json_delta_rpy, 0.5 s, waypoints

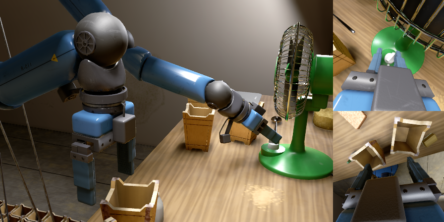R 609 -192 1059, 0 0 -100, 0 -100 0, 94. L 746 414 943, 59 53 -60, 67 -74 0, 35. Camera 933 -610 1356, -44 84 -32, 88 47 1

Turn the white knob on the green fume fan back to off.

{"right": {"position": {"x": -0.1, "y": 1.0, "z": 0.4}}, "left": {"position": {"x": -29.9, "y": -68.7, "z": 21.1}, "rotation": {"roll": 0.2, "pitch": 0.1, "yaw": 0.2}, "grip": 0.64}}
